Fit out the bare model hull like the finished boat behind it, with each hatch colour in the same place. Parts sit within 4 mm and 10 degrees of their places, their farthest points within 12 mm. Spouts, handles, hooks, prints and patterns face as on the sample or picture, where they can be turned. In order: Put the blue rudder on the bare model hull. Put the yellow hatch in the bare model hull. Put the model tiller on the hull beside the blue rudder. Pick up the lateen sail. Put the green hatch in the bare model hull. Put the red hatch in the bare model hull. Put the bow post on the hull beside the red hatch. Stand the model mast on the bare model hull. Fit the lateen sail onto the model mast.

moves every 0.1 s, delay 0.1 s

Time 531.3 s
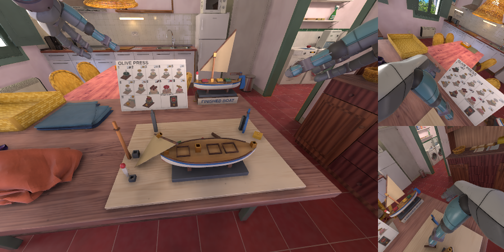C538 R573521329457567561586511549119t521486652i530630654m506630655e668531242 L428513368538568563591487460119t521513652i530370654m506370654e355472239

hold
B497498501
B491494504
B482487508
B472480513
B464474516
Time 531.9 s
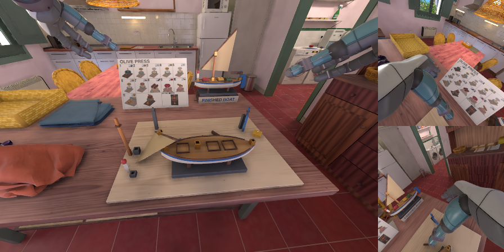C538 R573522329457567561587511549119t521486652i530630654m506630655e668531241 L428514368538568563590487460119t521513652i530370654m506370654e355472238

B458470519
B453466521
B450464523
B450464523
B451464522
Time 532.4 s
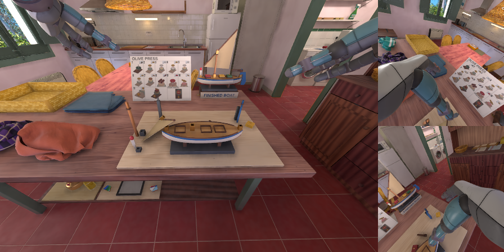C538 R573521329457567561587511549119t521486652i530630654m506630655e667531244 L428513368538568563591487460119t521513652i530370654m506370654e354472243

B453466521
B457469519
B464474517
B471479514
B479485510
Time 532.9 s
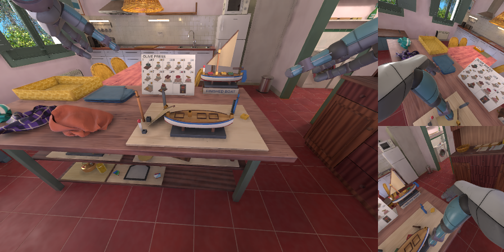C538 R574521329457566561587511549119t521486652i530630654m506630655e668532243 L428513368538568563591488460119t521514652i530370654m506370654e355472240

B488492505
hold
hold
hold
hold
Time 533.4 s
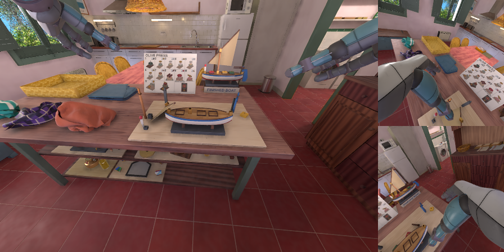C538 R574522329457567561586511549119t521486652i530630654m506630655e668531242 L428513368538568563591487460119t521513652i530370654m506370654e355472239

hold
hold
Li499500500m500506500
Li496500500m500535495
Li494500499m501565470
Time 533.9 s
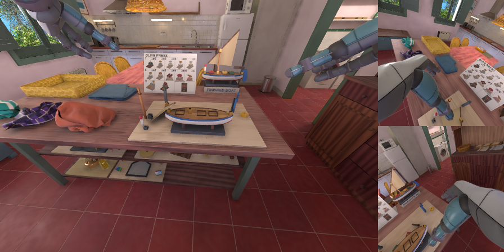C538 R574521329457567561587511549119t521486652i530630654m506630655e668531242 L428513368538568563591487460119t521514652i529370654m506374654e355472239

Li493500499m502563449
Lm503537447
L500500500m502512468
hold
Lm500501496
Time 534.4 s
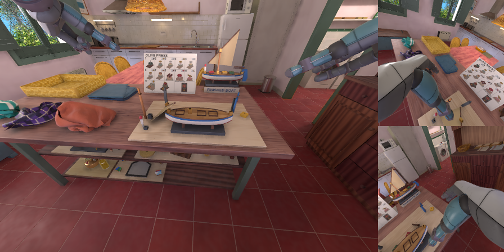C538 R573521329457567561586511549119t521486652i530630654m506630655e668531242 L428513368538568563591487460086t521514652i522370653m508445595e355472239

hold
Ri499500500m500494500
Ri496500500m500465495
Ri494500499m501435470
Ri493500499m502437449
Rm503463447
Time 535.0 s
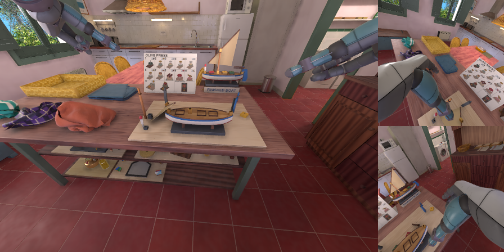C538 R574521329457567561587511549096t521486652i525629653m506577637e668531242 L428513368538568563591487460085t521514652i522370653m508446593e355472239

Rm502488468
hold
Rm500499496
Rt500501500i500492502 Lt500499500i500508502
R499502504500501500500t500504501i500488502 L504503502500501500500t500496501i500512502
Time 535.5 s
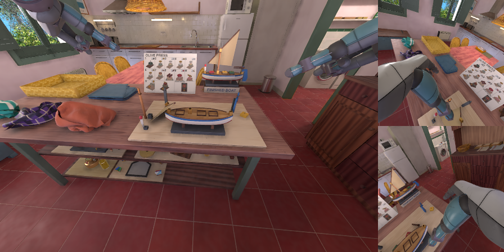C538 R574521329457567561587511549084t521487652i522628653m508555593e668531242 L428513368538568563591487460084t521513652i522372653m508446593e355472239

R499505510500502500500t500507501i500487501 L509507504500503500500t500493501i500513501
R498510519500505500500t500509501i500489500 L516512508500506501500t500491501i500511500
R497514526500508499500t500511500i500490500 L523517511501509501500t500489500i500510500
R495518534499511499500t500511500i500490500 L530522515501513502500t500489500i500510500
R493522540499514499500t500511500i500489500e480503546 L533525517501516502500t500489500i500511500
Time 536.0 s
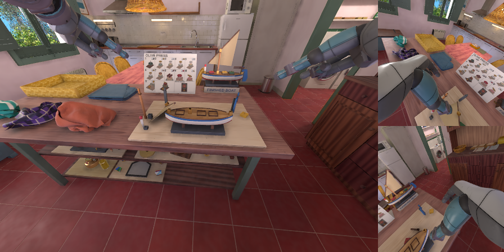C538 R573526338463567564591511541063t522499653i522610654m508555593e665532250 L436519372543568559586489450063t522501653i522390654m508446593e357472243

R493523543500516499500t500511500i500489500e476494545 L534526518501518502500t500489500i500511500
R493523543500518499500t500511500i500489500e474479541 L533525517501519501500t500489500i500511500
R493522541500519498500t500511500i500489500e473470538 L532523516502520501500t500489500i500505500
R493520540500519498500t500511500i500496500e469466536 L531522515502520502500t500489500i500504500
R494519539500518499500t500511500i500496500e467466534 L531522515502519502500t500499500i500503500
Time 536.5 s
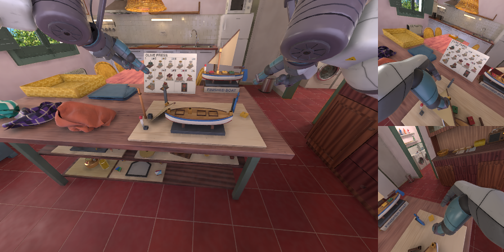C538 R570538360485568572599510512038t522516653i522593654m508554593e652527272 L455532380557570543565493424039t522485653i522405654m508446593e360474256

R495520539499518499500t500510500i500496500e463464533 L531524515501519501500t500490499i501514498m500500497
R495520539500518498500t500503500i501493500m500500499e460463532 L531522516501520501500t499500500i500501500m501500500
R494520539500518498500t500498500i500501500m501500500e455464532 L531522516502519502500t500496500m500500501
R494520540500518499500t499500500i500499500m500500501e450464531 L532522517502519502500
R495520541499518499500t500502500i500498500m500500501e446469531 L534524517501519501500
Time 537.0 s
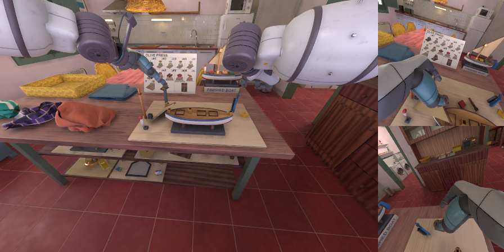C538 R568549382511568572597507479028t522523653i522589655m509554592e632508289 L472544388566572523536497407031t521479653i522408654m509446593e367476269

R495521543499518499500t501515497i502485497m500500498e446485533 L534524517501518501500e518515534
R495523544500518499500t500502500i499500500m500501500e444494533 L533523517502515501500e510529535
R495523542500515500500t500500501i499504501m500500501e448502530 L528521515502512501500e506533531
R495519538500512500500m500500501 L523517512501510500500e508525525
R498517530500510500500t500499500 L517511508501507500500e508514517
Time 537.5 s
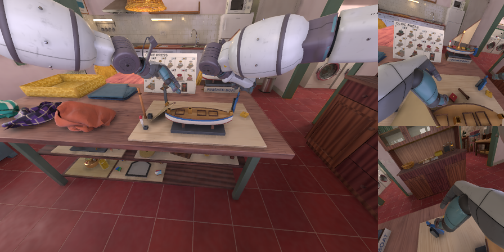C538 R566560404533569564586505450022t521528653i522587655m509555593e604500305 L489556395567574505508499400031t522478653i522407654m508446593e376484286

R500515523500507500500e471511516 L513506505501504500500e507508512
R502512516500504500500e479503509 L507503502
R502508510e487498504 L502502501
R501504505
R501501502500500500500
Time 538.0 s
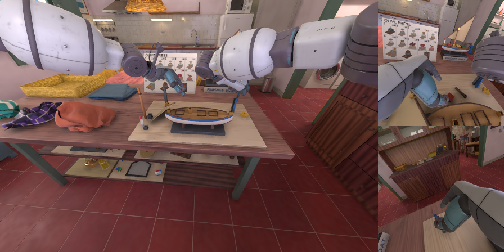C538 R566567414540569561581505442023t521528653i522588655m509554593e589504313 L494559397567574502503500400031t522478653i522407654m508446593e379489292

hold
hold
hold
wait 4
R499500501 L499500501
hold
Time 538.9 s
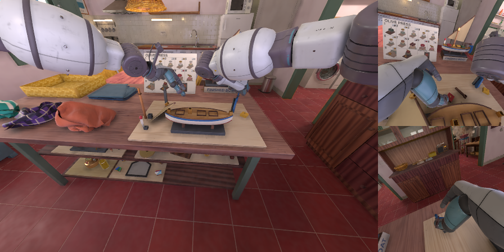C538 R566567414540569561581505442023t521528653i522588655m509554593e589505313 L494559397567574502503500400031t522478653i522407654m508446593e379489292

hold
hold
R503504503i500498500
R505509506500501500500t500504500i501494500
R507512508499501499500i501494500
R507512508i501494500
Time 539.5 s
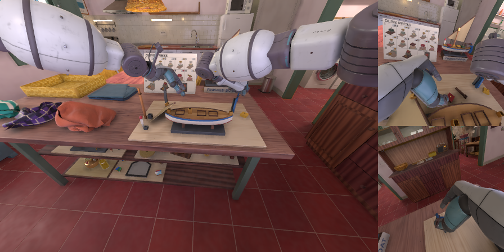C538 R567569416540569560581505441021t522529653i522586655m509554593e588506314 L493559398567574502503500400031t522478653i522407654m508446593e379489292

R505510507t500503500i501494500
R504506505t500503500i501494500
R502503503t500503500i501494500
Rt499504500i500494500
Ri500494500
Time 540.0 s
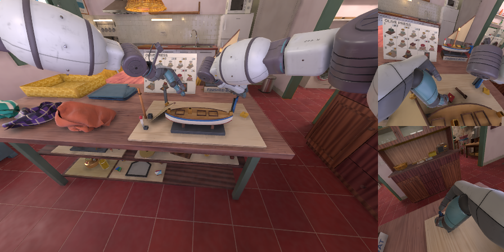C538 R570573419541569559580503441011t522534653i524577655m509554593e587509315 L494559397567574502503500400031t522478653i522407654m508446593e379489292

Rt500504500i501494500
Rt500504500i501494500
Rt500504500i501494500
Rt500504500
Rt500504500i500497499
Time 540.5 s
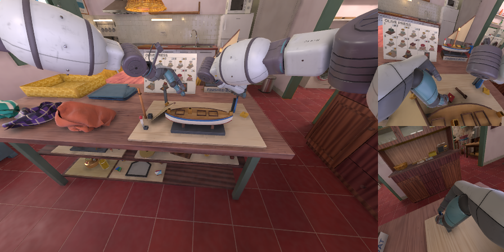C538 R570574419541569560581503441001t521540653i525568656m509554593e587509315 L494559397567574502503500400031t522478653i522407654m508446593e379489292

Rt500501500i500496499
Rt501505498i501492497m500500498
R500499500t501510497i502488496m500499496
R500495500t501512497i502488496
R500490500t501512497m500500496
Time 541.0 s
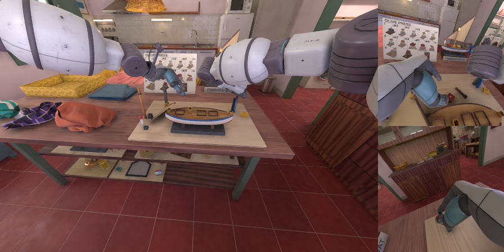C538 R570573419541569560581503441000t521541653i525564655m509554591e587509315 L493559397567574502503500400031t522478653i522407654m508446593e379489292

R500486498500497500500m500500496
R499484497500494500500m500500496
R499483493499490500500m500500496
R498486489499486500500
R496487486499483500500m500500496
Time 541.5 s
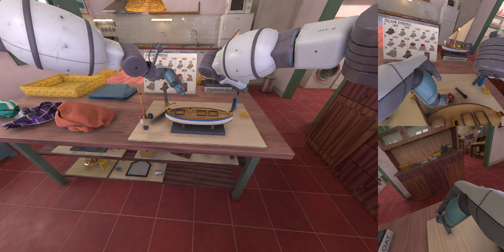C538 R569566417534570563587503450000t521541653i525564655m509554584e594502310 L493559397568574502503500400031t522478653i522407654m508446593e379489292

R495490484499482500500
R495491484499481500500m500501497
R496493485499481500500
R496495485499481500500e536499479
R496495485499481500500m500501498e538508480
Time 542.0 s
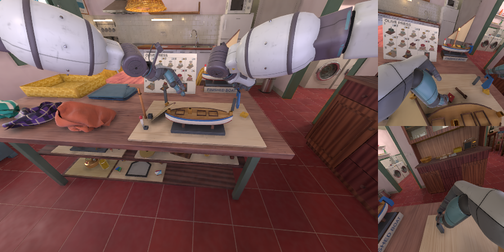C538 R566561410514570570598502479000t521541653i525564655m509555580e608495301 L493559397568574502503500400031t522478653i522407654m508446593e379489292

R496496486499480500500e540516480
R496497487499480500500e538516479
R497497487499481500500
R496496487500481500500
R496496487500481501500e533515476
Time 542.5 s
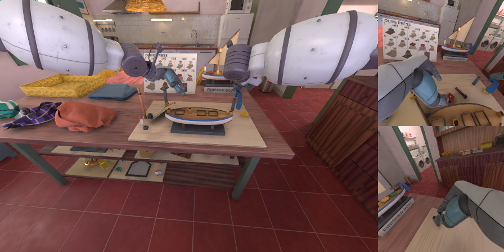C538 R563559402490572569599501514000t521541653i525564655m509556578e627501291 L493559397568574502503500400031t522478653i522407654m508446593e378489292

R496497487499480501500e533520476
R498499488499480500500
R497498488499481500500
R496498488499481500500
R495498488499480500500
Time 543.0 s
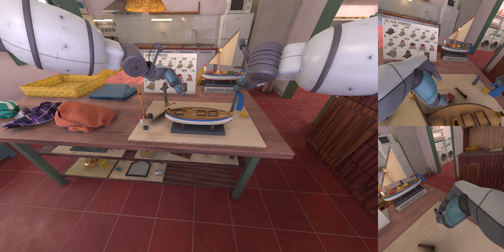C538 R559557394465573559586501550000t521541653i525564655m509556578e645508276 L494559397567574502503500400031t522478653i522407654m508446593e378489292

R496498488499480501500
R496499488499481501500
R496499488499481500500e519519480
R494500487499480500500e517518481
R495500487499480501500e513510482
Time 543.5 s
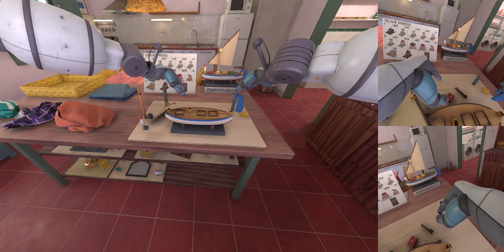C538 R556556387449574544566501575000t521541653i525564655m509556578e653513267 L494559397568574502503500400031t522478653i522407654m508446593e379489292

R494500487499481501500
R494500486499481501500
R493501486499482500500
R494501488499484500500
R494503489499487501500t502512496
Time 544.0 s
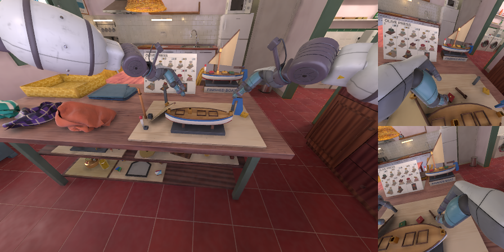C538 R552557379437575523536502593000t521541653i525564655m509556578e658517259 L493559398567574502503500400031t522478653i522407654m508446593e379489292

R495505490499489501500
R496506492499491500500
R498508496500495500500e501500498
R500509499
R500506500
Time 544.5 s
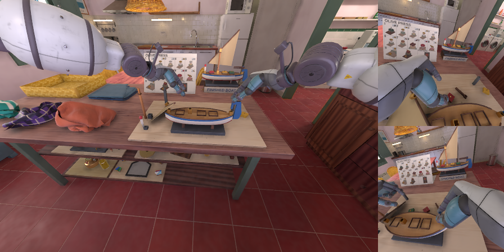C538 R550559373434575510519503598000t521542653i525565655m509556578e660518257 L494559397567574502503500400031t522478653i522407654m508446593e379489292

hold
hold
hold
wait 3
R500500500498503500500
R501501500497506500500
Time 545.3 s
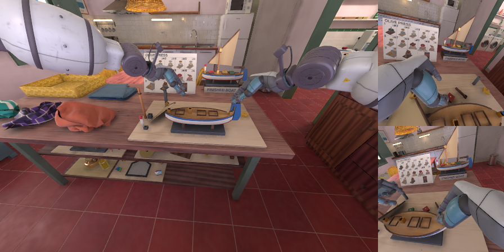C538 R550561373434575510519503598000t521542653i525565655m509556578e660519257 L493559397567574502503500400031t522478653i522407654m508446593e379489292

R501501500498506499500
R501501500499505499500
R500502500499503500500
R499503500
hold
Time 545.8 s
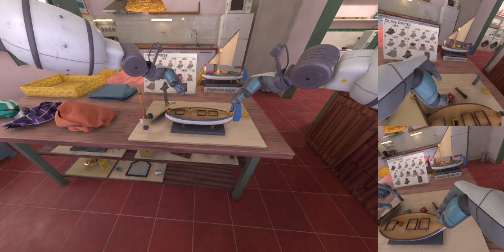C538 R550561374435575513528507596000t521542653i525565655m509556578e659518258 L494559397567574502503500400031t522478653i522407654m508446593e379489292

R500502500
R500503500
R500503500
hold
hold
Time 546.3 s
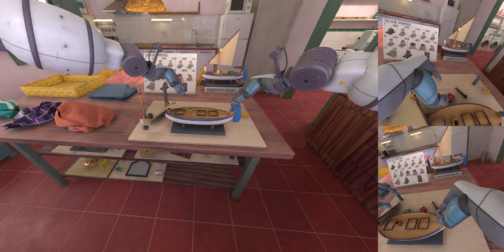C538 R550563374435575513528507596000t521542653i525565655m509556578e659518258 L493559397567574502503500400031t522478653i522407654m508446593e379489292

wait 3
R500503500
R500505499
R500506499501501500500
R500505499
R501505500
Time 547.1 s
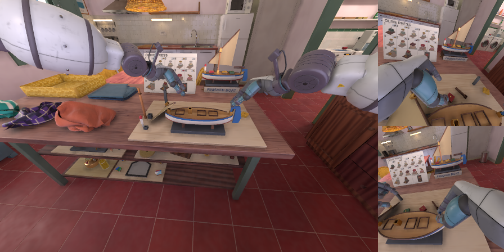C538 R550564373436575514528506596000t521542653i525565655m509556578e660519258 L493559397567574502503500400031t522478653i522407654m508446593e379489292

R501505500
hold
hold
hold
hold
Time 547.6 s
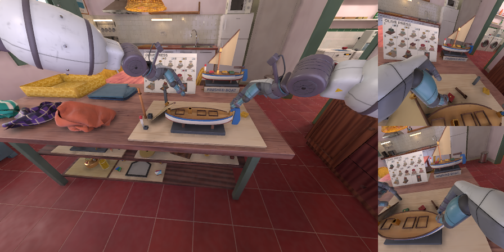C538 R550566373436575515528506596000t521542653i525565655m509556578e660520258 L493559397567574502503500400031t522478653i522407654m508446593e379489292

hold
Rt501506498i501495498
Rt500499500i500499500
Ri500501500
hold
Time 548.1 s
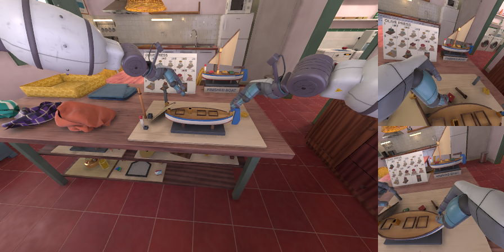C538 R550566373436575515528506596000t521540653i525566655m509556578e660520258 L493559397567574502503500400031t522478653i522407654m508446593e379489292

Rt500499500i500501500
Ri500501500
Rt500495500i499505500m500500501
Rt501493500i499511499m500499507
Rt501495500
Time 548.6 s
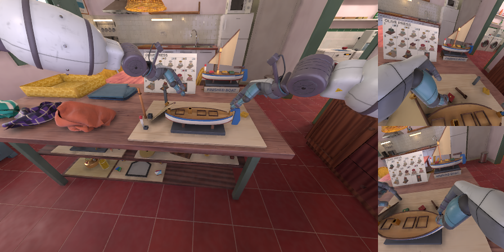C538 R550566373436575515528506596005t521537653i524569655m509556579e660520258 L493559397567574502503500400031t522478653i522407654m508446593e379489292

Ri499508500m500499509
Rt500501500m500501505
Rt500502500m500501504
R501499500t500499500i500504500m500500503
R503496499500499500500t500494501i499507500m500500503
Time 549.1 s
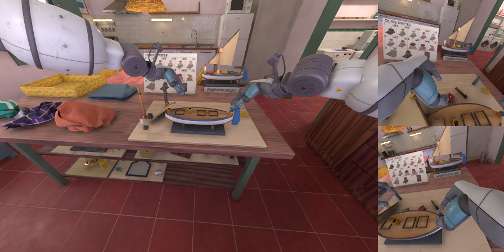C538 R550566373436575515528506596012t522535653i523579655m509555589e660520258 L494559397567574502503500400031t522478653i522407654m508446593e379489292

R507491499t500491501i499510500
R515486498500501500500t500489500i498511500m500500502e505495488
R523484499500504500500t500489500i499511500
R533490503501507500500t500488500i499511500
R542500508502509500500t500490500i500510500
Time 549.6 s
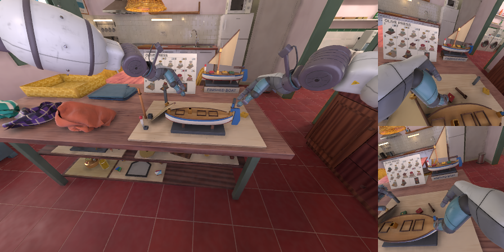C538 R558561373436575517531505595033t521521653i522594655m509555592e662519254 L494559398568574502503500400031t522478653i522407654m508446593e379489292

R545510513502511500500e508508484
R544517515502513499500t500498500
R540523518502514499500
R535528520502515499500
R527533523502515499500
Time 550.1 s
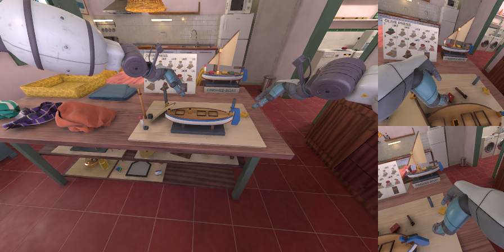C538 R581568382442574533552502586044t521514653i522602655m509555593e666525247 L493559398567574502503500400031t522478653i522407654m508446593e379489293

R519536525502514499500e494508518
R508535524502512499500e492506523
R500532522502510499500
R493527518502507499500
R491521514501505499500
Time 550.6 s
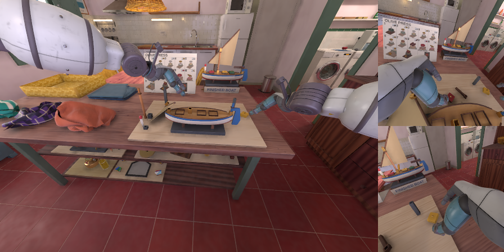C538 R587585395451574547569499573044t521514654i522602655m509555593e662529255 L493559397567574502503500400031t522478653i522407654m508446593e379489292

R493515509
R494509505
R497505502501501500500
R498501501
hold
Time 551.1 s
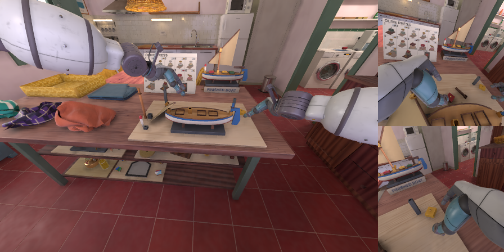C538 R585591398454573550571498570044t521514654i522602655m509555593e659532262 L494559397567574502503500400031t522478653i522407654m508446593e379489292

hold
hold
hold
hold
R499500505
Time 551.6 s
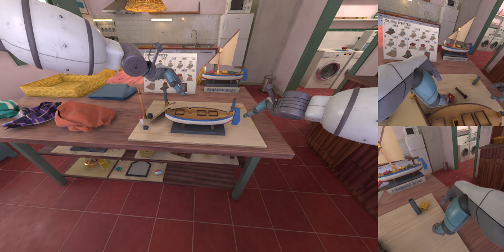C538 R584591398454573550571498570044t521514654i522602655m509555593e659532262 L493559397567574502503500400031t522478653i522407654m508446593e379489292

R497501510499501500500
R495501518499503500500
R493501525500504499500e485496524
R492500526500504499500e482495527
R493499523500503500500 L500500500
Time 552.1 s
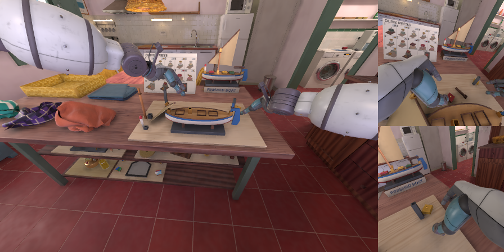C538 R582592408456574551574498567044t521514654i522602655m509555593e653531272 L494559397567574502503500400031t522478653i522407654m508446593e379489292

R496500516499502500500
R498501510500502500500
R499500505
hold
R500499500
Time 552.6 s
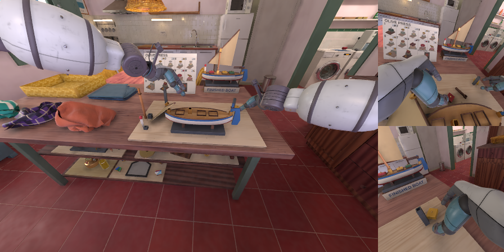C538 R580592414457574552576498565044t521514654i522602655m509555593e650531277 L494559397567574502503500400031t522478653i522407654m508446593e379489292

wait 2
R501493499
R502485498
R503475497
R503468496e504485492
R503463495e504481492
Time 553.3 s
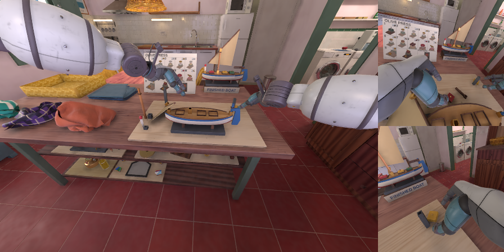C538 R581584413457574552576498565044t521514654i522602655m509555593e651527274 L494559397568574502503500400031t522478653i522407654m508446593e379489292

R504462494
R504466495
R503472496
R502479498
R501485498
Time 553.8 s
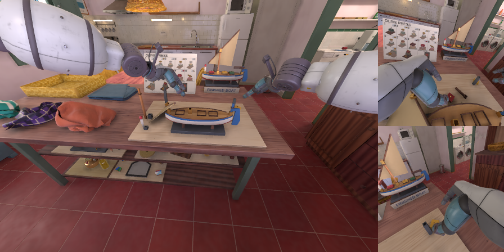C538 R583568410458574552576498565044t521514654i522602655m509555593e652522271 L494559398568574502503500400031t522478653i522407654m508446593e379489292

R501492499
R500497500
hold
hold
R500501500
